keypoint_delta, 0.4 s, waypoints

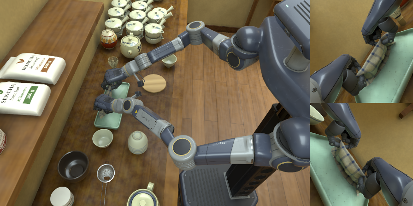R -212 906 792, -42 91 3, -85 -39 -35, 0, tips 18 35 106, 19 56 108, 7 44 66, -10 42 59, -21 41 53. L -229 906 664, -42 91 7, 74 39 -55, 0, tips 18 -35 106, 19 -56 108, 6 -44 66, -10 -41 59, -22 -40 54. Base. Camera 952, 2 79 62, 100 -3 0

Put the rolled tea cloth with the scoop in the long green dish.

R517524498513504499505502496t500503499i500496498m500500500r500500500l501500500 L517525497507501500513505496t500497499i501504498m500500500r500500501l500500500 B500500500
